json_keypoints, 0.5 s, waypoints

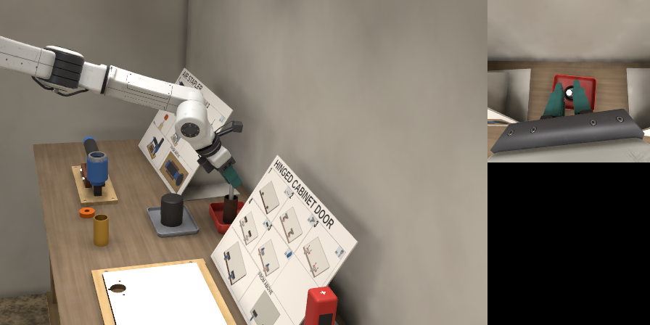R 1044 41 127, 59 3 -81, 6 -100 1, 20. Base. Camera 243 -1468 909, 44 81 -39, 89 -45 7
{"arm": {"points": [973.7, 37.2, 223.5, 1043.2, 60.8, 126.5, 1045.6, 21.0, 126.7]}, "base": [0.0, 0.0, 0.000]}

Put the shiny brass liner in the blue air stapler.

{"arm": {"points": [973.8, 37.1, 234.2, 1043.3, 65.9, 137.4, 1046.3, 15.8, 137.6]}, "base": [0.1, -0.1, 0.000]}
